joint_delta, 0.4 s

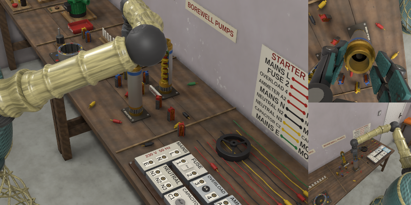R joints 126 45 57 113 -69 -77 -165, 674 -194 270, 0 0 -100, -67 74 0, 52. Torso joints 639. Base. Camera -386 -1409 1248, 56 58 -59, 72 -70 -1

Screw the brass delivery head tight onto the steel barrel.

R500500500500500500500460 B500500500
